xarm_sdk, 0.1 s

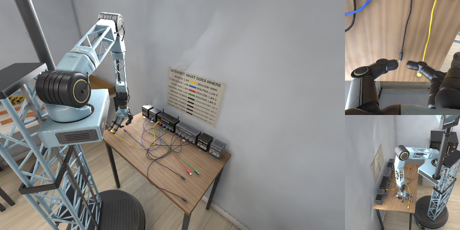R 213 459 65, -4 -4 -100, -78 -63 6, 19, tips 0 -22 158, 30 124 157, 0 20 160, -30 123 159. Base. Camera 323 -640 881, 22 81 -55, 97 -23 5
arm.set_servo_cartesian([212.6, 458.7, 65.2, 176.6, -0.3, -51.0])
arm.set_gripper_position(104)
arm.move_thumb(0.0, -22.2, 157.6)
arm.move_index(30.3, 124.5, 157.0)
arm.move_middle(0.0, 19.7, 160.0)
arm.move_ring(-30.3, 122.6, 158.9)
base.move(0.0, 0.0, 0.0)

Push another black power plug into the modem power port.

arm.set_servo_cartesian([214.7, 453.7, 50.4, 177.1, -0.6, -53.5])
arm.move_thumb(0.0, -22.1, 157.5)
arm.move_index(30.3, 124.4, 157.2)
arm.move_middle(0.0, 19.3, 159.9)
arm.move_ring(-30.3, 125.2, 156.4)
base.move(0.2, 0.0, 0.0)
